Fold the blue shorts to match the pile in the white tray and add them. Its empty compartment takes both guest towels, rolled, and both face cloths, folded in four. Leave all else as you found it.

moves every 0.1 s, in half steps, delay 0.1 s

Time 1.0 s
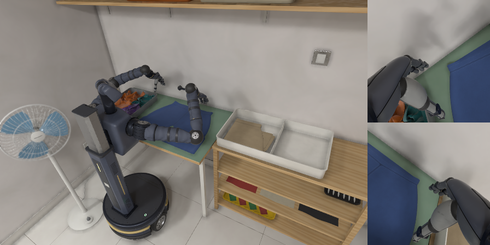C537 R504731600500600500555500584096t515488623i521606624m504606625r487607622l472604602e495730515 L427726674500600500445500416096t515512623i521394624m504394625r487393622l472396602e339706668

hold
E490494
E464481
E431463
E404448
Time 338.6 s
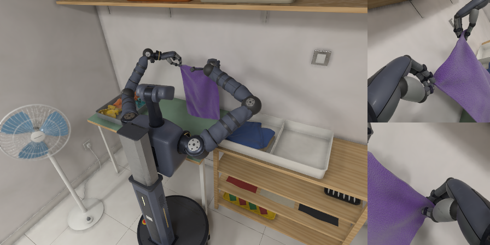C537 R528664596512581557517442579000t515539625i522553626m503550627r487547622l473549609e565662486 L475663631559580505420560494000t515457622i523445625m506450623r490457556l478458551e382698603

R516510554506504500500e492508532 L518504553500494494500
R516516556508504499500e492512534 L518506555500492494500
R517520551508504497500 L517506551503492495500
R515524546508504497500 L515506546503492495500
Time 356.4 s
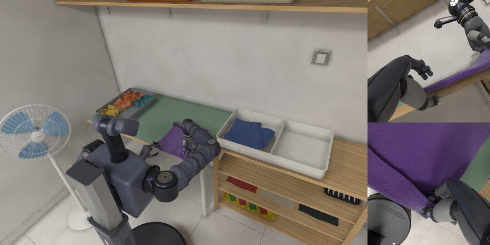C537 R474777529464574444540567563000t515539625i522553626m503550626r487547622l473549609e515712467 L427779545567541562478590464044t515483624i524424626m506424625r490460566l479461559e313760493

hold
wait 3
L497500499
hold
hold
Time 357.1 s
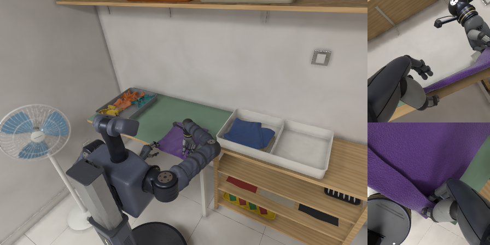C537 R474777529464574444540567563000t515539625i522553626m503550626r487547622l473549609e515712467 L427779545567542562477590464044t515483624i524424626m506424625r490460566l479461559e313760493

hold
R500498500t501517494i499492497m501496497r500501500l499502500
R501496502t500506497i499500498m501503498r500508500l499505500
R503494501t500495499i499510501m500512500r500513500l498513500
R503494501t499490499i499510499m500512499r500515500l500514500
R503494503500498500500t500489500i499508499m500511500r500509500 L500500500
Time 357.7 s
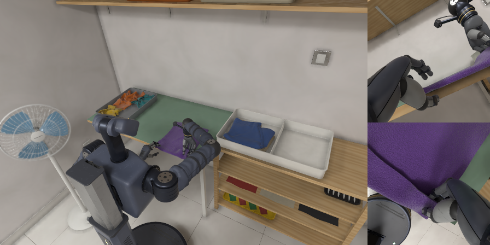C537 R474776529464574444540567563000t515540624i521556626m504554625r487554622l472554609e515711468 L427779545567542562477590464044t515483624i524424626m506424625r490460566l479461559e313760493

R501494504t500493500i500503499m500508500r500505500l501506500
R501496504t500498500
hold
Rm501502500
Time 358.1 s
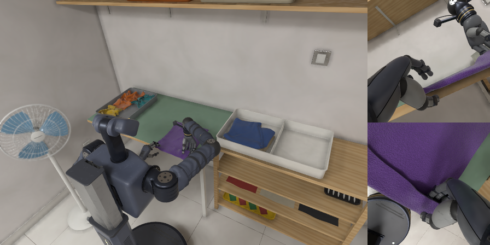C537 R474775530465574443539567563020t515530624i521563625m504565625r487564622l472565609e515711468 L427779545567542562477590464044t515483624i524424626m506424625r490460566l479461559e313760493

hold
Rm501501500
Rm500500501
R503498501t500499500i500501500m500501501r500501500l500501500
R509498511
R518498523r500501500l500501500
R524496533502500499500m499501500e483492516
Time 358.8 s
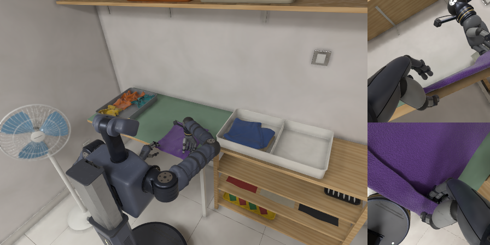C537 R476775531465575443539567563021t515529624i521564625m505566625r487565622l472566609e514711468 L427779545567542562477590464044t515483624i524424626m506424625r490460566l479461559e313760493

R528490536505502496500m499500500
R520482529509502496500m500499500
R512476519515502494500 L500500500
R507464512522504491500m500499500
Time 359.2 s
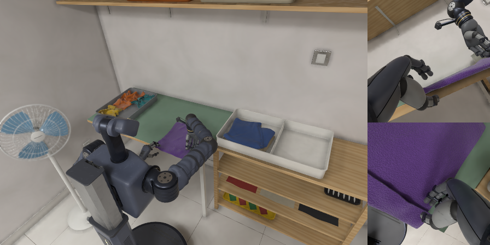C537 R481772538466578447541563566021t515529624i521564625m504566625r487565622l472567609e512708470 L427779545567542562477590464044t515483624i524424626m506424625r490460566l479461559e313760493

R502454506530504490500
R498456501534504488500
R494466496534504488500
R487474490532502487500e530472468
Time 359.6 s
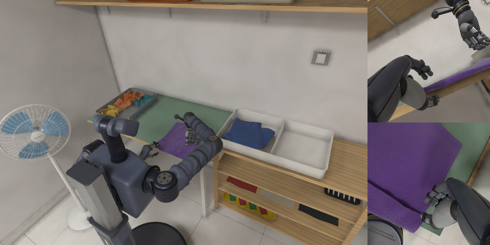C537 R482765540471589464547546576021t515529624i521564625m504565625r487565622l472567609e518703465 L427779545567542562477590464044t515483624i524424626m506424625r490460566l479461559e313760493

R483482483532502487500
R479484474532502487500
R474488467532500487500
R471490466533500487500
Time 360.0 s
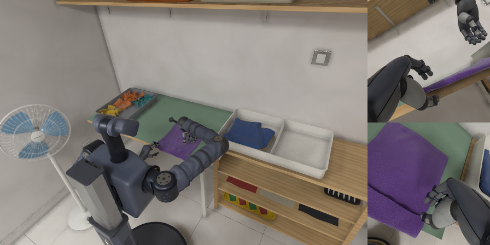C537 R478760538480597488552521583021t515529624i521564625m504565625r487565622l472567609e524699458 L427779545567542562477590464044t515483624i524424626m506424625r490460566l479461559e313760493

R471492464533500487500
R471494464532500487500
R471498464532502487500e505508496
R472502468532500487500e499510503
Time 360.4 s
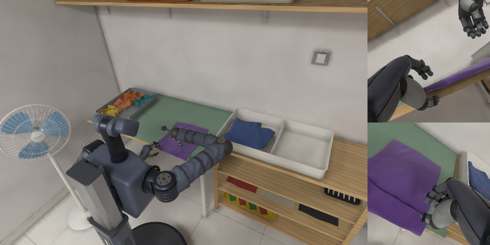C537 R472758530491598515552491585021t515529624i521564625m504565625r487565622l472567609e528699454 L427779545567542562477590464044t515483624i524424626m506424625r490460566l479461559e313760493

R472504473532498487500
R472508474531498485500
R470514473530498484500
R470520473533498485500
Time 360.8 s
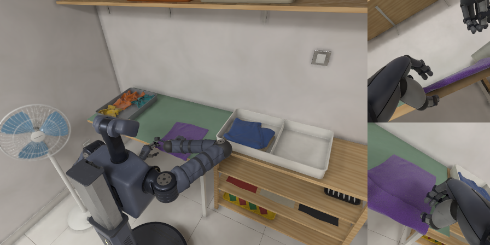C537 R466759525501592538549466580021t515529624i521564625m504565625r487565622l472567609e525705458 L427779545567542562477590464044t515483624i524424626m506424625r490460566l479461559e313760493

R471522475533498485500e469542530
R474524478531498485500e465538531
R477526479531498485500
R484530483533500485500e468562517
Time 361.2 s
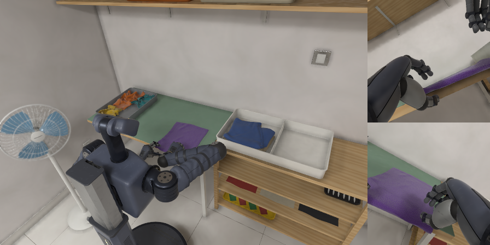C537 R461763521509582557544445571021t515529624i521564625m504565625r487565622l472567609e520711462 L427779545567542562477590464044t515483624i524424626m506424625r490460566l479461559e313760493

R488530487532500483500e474570506
R492536490532500483500e477574496
R494542491531500481500e477576490
R495544493529500482500e477572486
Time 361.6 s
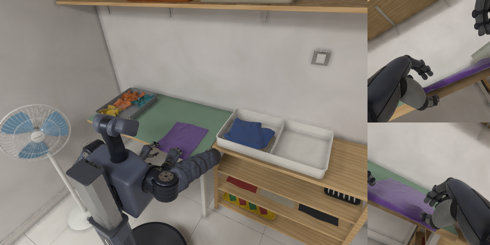C537 R458769519518564574536425556021t515529624i521564625m504565625r487565622l472567609e514726464 L427779545567542562477590464044t515483624i524424626m506424625r490460566l479461559e313760493

R499542496527500482500e480564482
R506534509523498487500e491548478
R515524520514498492500e503534475
R519514527507500495500e509524475
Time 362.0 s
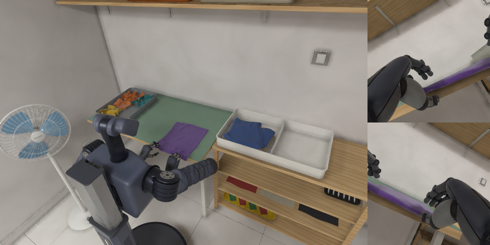C537 R458777519525545585525412540021t515529624i521564625m504565625r487565622l472567609e510739461 L427779545567542562477590464044t515483624i524424626m506424625r490460566l479461559e313760493

R516506524503500497500e510518477
R510502513502500499500
hold
hold
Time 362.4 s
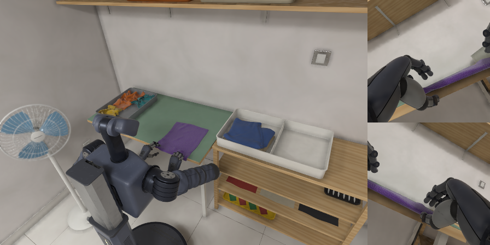C537 R462779524526542587522410537021t515529624i521564625m504565625r487565622l472567609e512743456 L427779545567542562477590464044t515483624i524424626m506424625r490460566l479461559e313760493

hold
R501502502t500491500i500509500m500509500r500509500l500509500e502506495 L501502502
R502504506502498499500t500488500i500512500m500511500r500511500l500512500e502512488 L502504506502502499500
R503502507r500510500e503512486 L505502507
R506500509e504508488 L507500508
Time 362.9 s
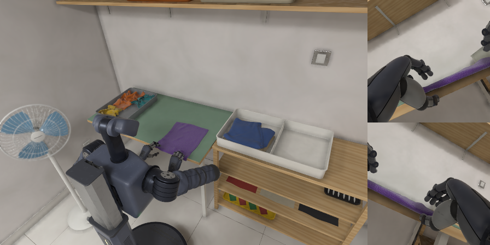C537 R462779524526541587522409536035t515522624i521572625m504572625r487572622l472574610e512744455 L427779546567541562477591464044t515483624i524424626m506424625r490460566l479461559e314760493

R508500510e504508488 L508500510
R508500510e504508488 L507500512
R506500510e504508490 L506500510
R506500510e503508490 L506500510
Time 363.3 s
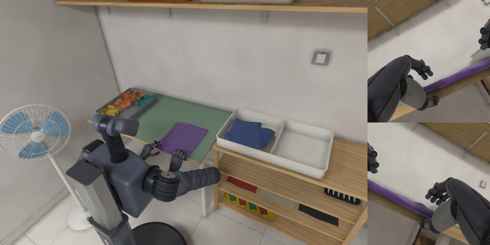C537 R463779526526541588522409536044t515517624i521576625m504576625r487577622l472579609e513746452 L429779548567541562477591465044t515483624i524424626m506424625r490460566l479461559e315761494

R509500511e504508488 L507498512
R509500511e504508488 L509498511
R506500510e502508488 L507500508
R505498507e500508489 L505500507
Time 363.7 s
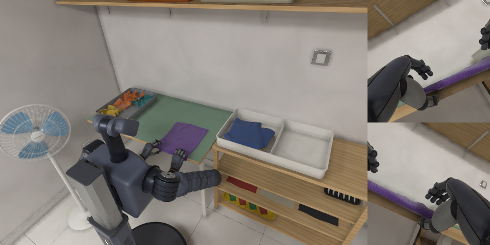C537 R465779529526541588522409536044t515517624i521576625m504576625r487577622l472579609e514748450 L431779550567541562477591465044t515483624i524424626m506424625r490460566l479461559e317762495

hold
hold
hold
Rt500505500i500495500m500495500r500495500l500496500 Lt500495500i500506500m500504501
hold
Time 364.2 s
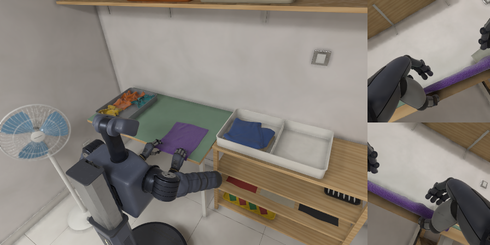C537 R466779530526541588522409536044t515517624i521576625m504576625r487577622l472579609e514749448 L431779551567541562477591464044t515483624i524424626m506424625r490460566l479461559e318762496

Rt500505500i500495500m500495500r500495500l500496500 L499498498t500495500i500507500m500505500
Rt500504500i500495500m500495500r500494500l500495500 Lt500496500i500507500m500506500
Rt500503500i500496500m500495500r500495500 Lt500496500i500507500m500506500
Rt500504500i500495500m500495500r500494500l500495500 Lt500495500i500507500m500505500
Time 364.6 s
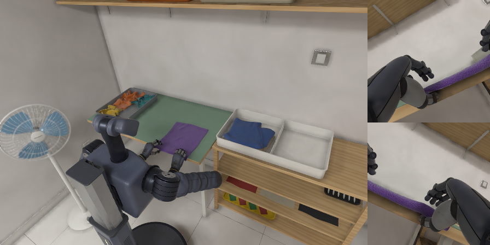C537 R466779530526541588522409536033t515523624i521570625m504570625r487570622l472574609e514748448 L431779551567541562477591464031t515477625i524432626m506430625r490460566l479461559e317762496

Rt500504500i500495500m500494500r500494500l500495500 Lt500495500i500507500m500506500
Rt500504500i500495500m500495500r500494500l501495500 Lt500495500i500507500m500506500
Rt500505500i500495500m500494500r500494500l501494500 Lt500495500i500507500m500506500
Rt500505500i500495500m500494500r500494500l500494500 Lt500495500i500507500m500506500
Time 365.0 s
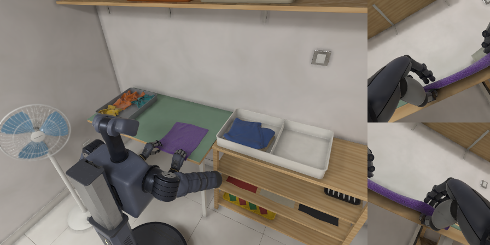C537 R466779530525541588522409536022t515525625i521563625m504562626r487562622l472566609e514749448 L431779551567541562477591464016t515471625i524442626m506438626r490460566l479461559e317762496

Rt500506500i500495500m500494500r500494500l500495500 Lt500495500i500507500m500506500
R500498500t500507500i500495500m500494500r500494500l500494500 Lt500494500i500508499m500506500
Rt500503499i500495500m500494499r500494500l500494500 Lt500494499i500507498m500506499
Ri500495500m500494499r500494500l500494500 Lt500492499m500506499
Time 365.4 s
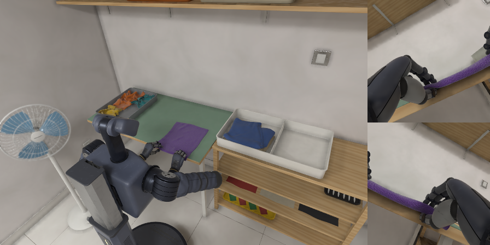C537 R465779529525541588522409536015t515527626i521557626m504555626r487555622l472559610e514749448 L431779551567541562477591464005t515467625i525449626m506445626r490460566l479461559e317762496

Ri500494500m500494499r500494499l500494500 Lt500493499i499503499m500506499
Ri500494499m500494499r500495499l500494500 Lt500496499m500506499
Ri500493499l500495500 Lt500492498i498504499m500503499
R500502500t500508499i500497499m501498499 Lt501486496i498507498m500505497r500500499l500500499
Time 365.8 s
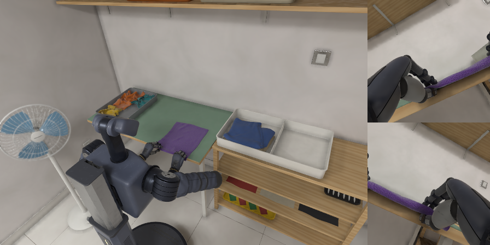C537 R466779530526541588522409536012t515525625i521552626m504551626r487550622l472552610e514748448 L431779551567541562477591464003t515467626i525450626m506448627r490460566l479461559e317762496

Rt501514497i499495498m501497498 Lt501481494i497509496m499507495r500500497l501500497
Rt501520495i499493497m501495497 Lt501480493i496510496m499508495
Rt501521495i499492497 Lr500500497l501499497
Lr500500497l501500497
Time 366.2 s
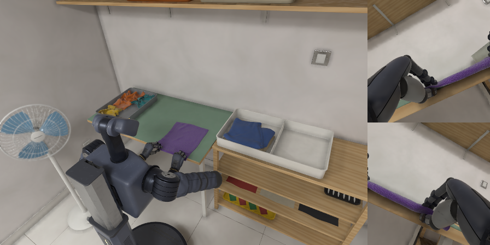C537 R466779529525541588522409536009t515526625i521550625m504551626r487550622l472549610e514748448 L431779551567541562477591464002t515467625i525451625m506449626r491460563l479461557e317762496

R500500500 L498502501
R499500498i499492497m500493497 Lr500500497l500500498
Rt501520494 Lt502481494r499500497l500500498
L497502499
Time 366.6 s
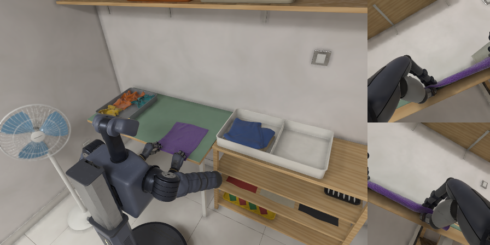C537 R465779529525541588522409536008t515528625i521549625m504551626r487550623l472549610e514749448 L431779551567541562478591465001t515466625i524451625m506449626r491460560l480461554e317762496

Ri500492497 Lr500499498l500499498
R499500498500502500500t502520495 L499502498
Rm501492497 L499502498
Ri499492497 Lr499499499l500499499
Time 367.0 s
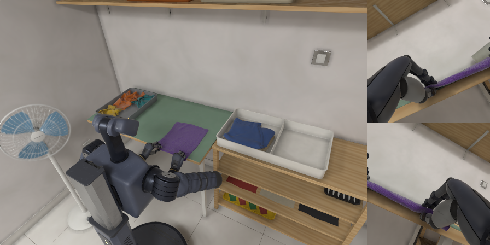C537 R465779529526541588522409536007t515528625i522548625m503551626r487550623l472549610e514749448 L431779551567541562478591465001t515466625i524451625m506448626r491459557l479460552e317762496

R499500498t502521494i498491496 L497502497
Lr499499499
R499502498t502522494 Lr500498499l500499500
L499502496500498500500
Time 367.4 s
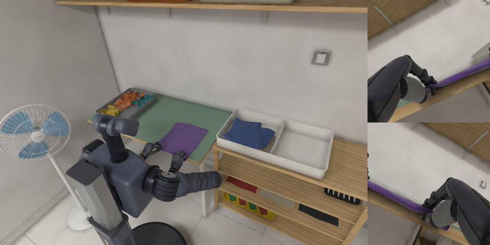C537 R465779529526541588522409536007t515528625i521548625m503550627r487550623l472549610e514749448 L431779550567541562478591465001t515465625i524451625m506448626r490459556l478459551e317762495

R499500498
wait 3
Rt502521494
hold
hold
R498498494497500503500 L496498495496502501500
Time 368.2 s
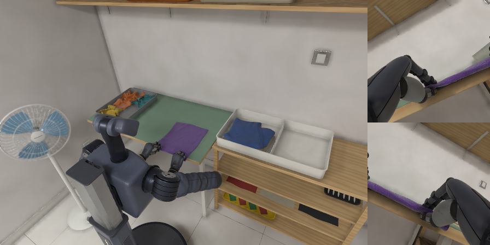C537 R465779529526541588522409536006t515529626i520549625m503551627r487550623l472549610e514749448 L431779550567540563478591465001t515465625i524451625m506448626r490457556l478458551e317762495

R496494491493500505500 L494496491493502505500
R492492486491500506500 L491492489490500506500
R490488485490500506500 L490490487490500506500
R489488483490500506500 L490488485488500507500t501486496i498508497m500505497
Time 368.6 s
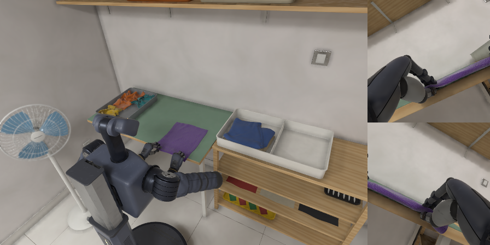C537 R464778527525546585525412540005t515529626i520549625m504550626r487548622l472549610e515748447 L429778548566546560475588460001t515466625i524451625m506449625r490457556l478458551e314760494

R491488484489500509500 L488488486488500507500t501489497i499506498m500504498
R491490484487500510500 L490490485487500510500r500500501l500500501
R492490486483500511500e507490501 L490490487485500510500
R490492485483500511500 L490490487483500511500r500501502l501501501
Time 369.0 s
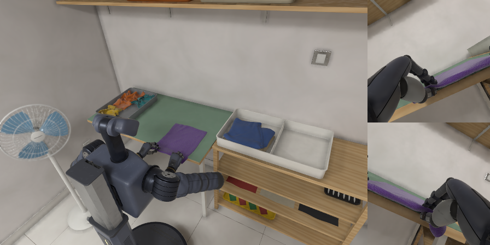C537 R462776524522554581530417547005t515529626i520549625m504549626r487547622l472549610e517748446 L427776545563554555470583452001t515466625i525451625m507449625r490457556l478458551e311757494

R490490485483500511500 L490490487481500512500l501501501
R491492484480500510500 L490490487481500512500
R492492486480500510500 L492492486483502511500
R493494488486500508500 L494496490486500508500
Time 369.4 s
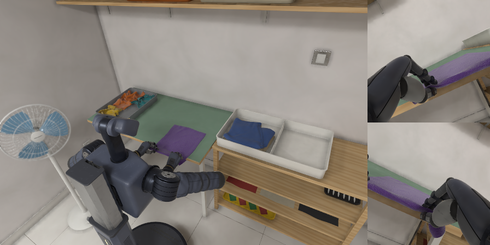C537 R459775520517566573536427558005t515529626i520549625m504549626r487547622l472549610e518747446 L425775542558566547464573442001t515466625i525451625m507449625r490458558l479459552e308751498

R494496491491500506500 L495498493490500506500
R498500494495500504500 L497498497
R499500498 Lm499503499
R500500500
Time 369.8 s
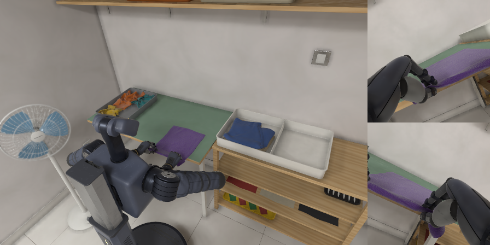C537 R458774518513572568540433563005t515529626i520549625m504549626r487547622l472549610e518747445 L424774540555573542460566437001t515466625i525451625m507449625r490458558l479459552e307748501

hold
L500498500498500501500
R503496501494500502500 L501496502495500504500
R503492503488500507500 L501492504488500507500
